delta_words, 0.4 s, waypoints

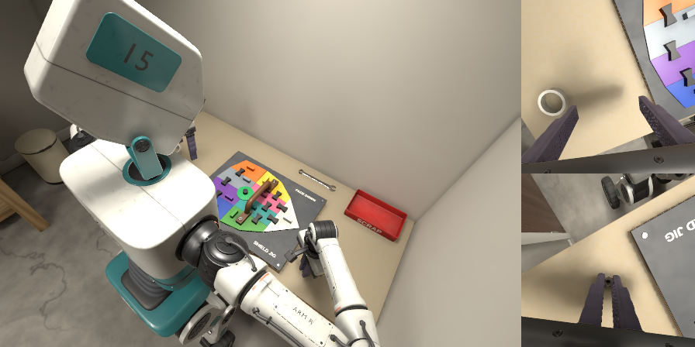R 187 870 326, 0 100 0, -30 0 95, 13. L -248 744 744, 0 100 0, 62 0 -78, 100. Base. Camera 882, 4 76 64, 100 -5 0

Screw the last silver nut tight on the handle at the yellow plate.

R up 15 tipaway 0 close 13
